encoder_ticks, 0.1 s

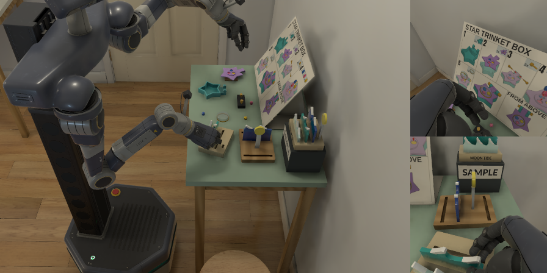R joints -92 10 57 116 -17 -75 56, 417 44 64, 13 52 -84, 96 -27 -2, 13, tips 15 32 125, 23 61 125, 6 61 125, -10 40 62, -22 40 55. L joints 64 98 -64 108 70 -100 116, 498 294 302, 35 -33 -88, -40 -90 18, 13, tips 15 -33 124, 24 -60 126, 6 -61 125, -10 -40 66, -22 -39 59. Torso joints 540. Base. Camera 513 -965 1103, -8 70 -71, 99 13 1
996,2163,2699,3366,1849,1196,2691,13,15,32,125,23,61,125,6,61,125,-10,40,62,-22,40,55,2775,3161,1319,3273,2850,909,3367,13,15,-33,124,24,-60,126,6,-61,125,-10,-40,66,-22,-39,59,540,0,0,2048

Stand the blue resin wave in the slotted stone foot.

996,2163,2699,3366,1849,1196,2691,13,15,33,125,23,61,126,7,61,125,-10,39,64,-21,38,58,2746,3105,1361,3273,2800,852,3344,13,15,-32,124,23,-60,126,6,-61,126,-10,-40,66,-21,-39,59,540,0,0,2048
